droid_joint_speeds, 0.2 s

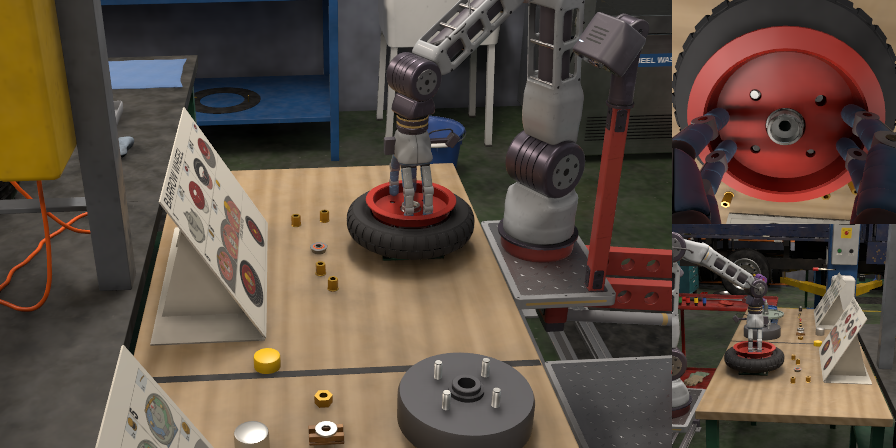R joints -29 -2 125 0 58 -66, 632 175 99, 0 -1 -100, -10 99 -1, 106, tips 18 -59 148, 18 63 148, -18 62 149, -18 -59 149. Torso joints 271. Base. Camera 869 1739 866, -5 -89 -46, -100 6 -1

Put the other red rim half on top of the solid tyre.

[0.01, 0.06, 0.09, 0.00, -0.15, -0.01, 0.00, 0.000, 0.000, 0.000, 0.000, 0.000, 0.000, 0.000, 0.000, 0.000, 0.000, 0.000, 0.000, 0.000, 0.000, 0.000, 0.00]
